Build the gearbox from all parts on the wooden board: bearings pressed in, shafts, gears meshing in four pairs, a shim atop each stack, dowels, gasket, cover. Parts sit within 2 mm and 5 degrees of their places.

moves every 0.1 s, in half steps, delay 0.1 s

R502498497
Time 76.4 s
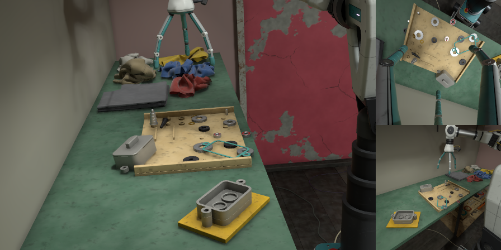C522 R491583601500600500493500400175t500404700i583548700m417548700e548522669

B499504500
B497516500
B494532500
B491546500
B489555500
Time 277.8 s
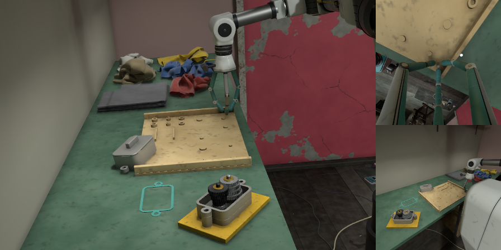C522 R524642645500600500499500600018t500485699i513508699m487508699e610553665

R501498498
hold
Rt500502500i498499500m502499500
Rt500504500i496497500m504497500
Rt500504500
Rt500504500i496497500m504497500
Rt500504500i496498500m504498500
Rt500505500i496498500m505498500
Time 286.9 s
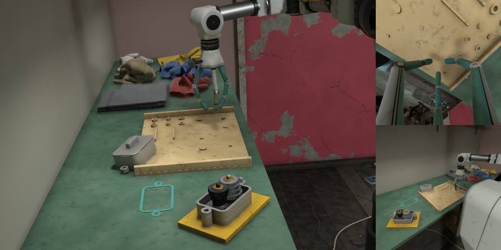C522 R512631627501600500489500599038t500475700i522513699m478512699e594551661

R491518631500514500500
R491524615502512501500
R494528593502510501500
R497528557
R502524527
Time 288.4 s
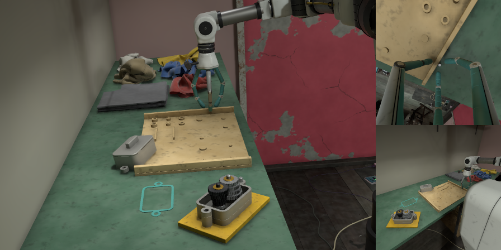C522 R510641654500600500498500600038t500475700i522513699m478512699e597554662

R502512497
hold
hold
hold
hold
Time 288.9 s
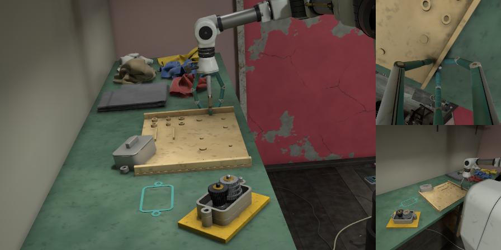C522 R509644653500600500498500600038t500475700i522513699m478512699e597554662

Ri497498501m503499501
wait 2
Ri497498501m503498501
Ri497498501m503498501
Ri497498501m504498501
Ri496498500m505497500
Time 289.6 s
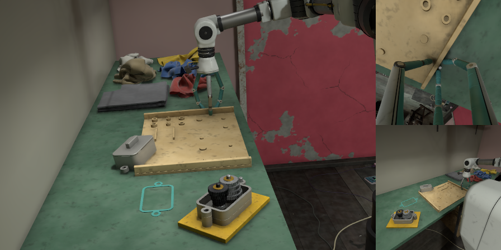C522 R509644653500600500498500600029t500475700i517510701m483510701e597554662

Ri495497499m505497499
Ri495497499m506497499
Ri495497499m506497499
Ri495497500m505497499
Ri495498500m505497499
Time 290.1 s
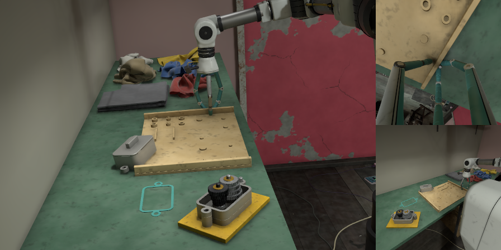C522 R509644653500600500498500600019t500475700i511506700m490506700e597554662

Ri495498499m506496498
Ri493498498
R501488498i492498497m507497497
R502474497i491499497m508497497e496490500
R500448493500502500500m509498497
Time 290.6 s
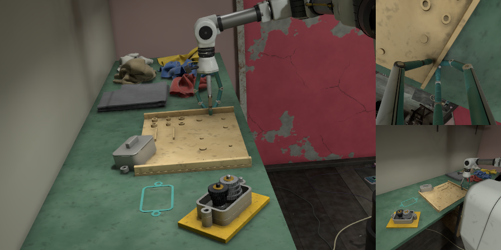C522 R509643654500600500498500600017t500475700i510505700m491504700e597554662

R502418485500506500500i491500498m509499498
R500400462500510500500
R499398431500512500500
R497412399500514500500
R495434376501514498500
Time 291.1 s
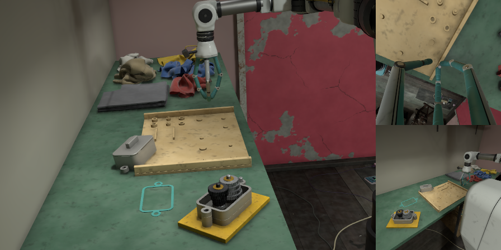C522 R509625644499600500505500600018t500475700i509506701m491504701e597550662

R494452364501514498500
R495464358500514500500e446490480
R495472355498514499500e443490478
R496478353498514499500e433490472
R497484351498514499500e429492467
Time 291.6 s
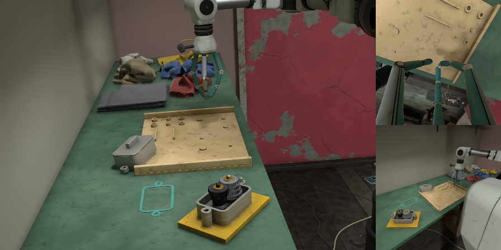C522 R507618613500600500516500599018t500475700i509506701m491504701e585548658

R494486352500514500500
R494486352500514500500
R496488353498514499500
R494492352498514499500
R494492352497514501500
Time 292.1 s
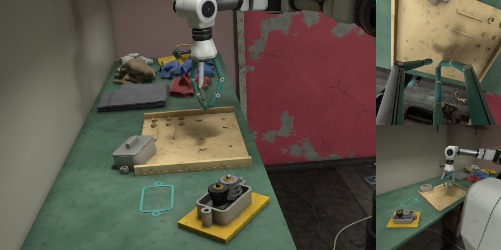C522 R505616583501600500526500597018t500475700i509506701m491504701e567547648

R497492351499514502500e416492431
R497492351499514502500e418490424
R494492352500514500500e415492413
R494494352498514499500
R494494352499514502500
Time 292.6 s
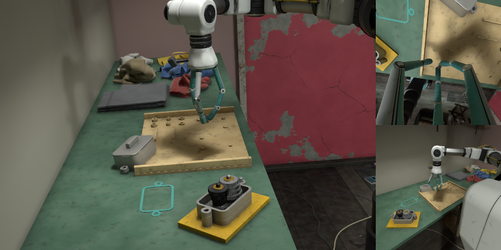C522 R503615555501600500535500594018t500475700i509506701m491504701e549545631

R496496353499514502500
R496498353499514502500
R496500353500514500500
R495500350499514502500
R495500350499514502500
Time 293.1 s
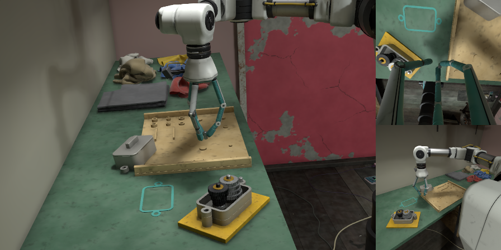C522 R501615525500600500544500590018t500475700i509506701m491504701e534545607

R497500351499514502500
R496502353499514502500
R496506353499512502500
R496508353499512502500
R495514355499514502500
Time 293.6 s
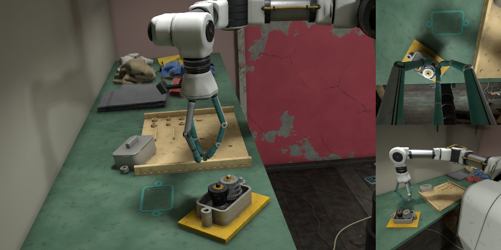C522 R499616495500600500552500585018t500475700i509506701m491504701e527546579

R495522358499514502500
R495536376499514502500
R498550406499510502500
R498556442499508502500
R501550472
